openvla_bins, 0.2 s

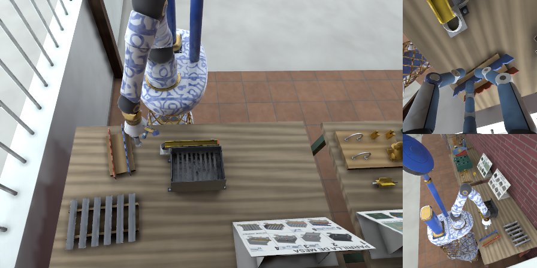R -263 20 1092, -7 50 87, -80 49 -35, 21, tips 0 -19 146, 16 9 147, -16 9 147. Base. Camera 1114, 6 -48 -87

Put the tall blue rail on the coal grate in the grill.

101 133 133 127 144 152 38 128 128 128 128 128 128 128 128 128 128 128 128
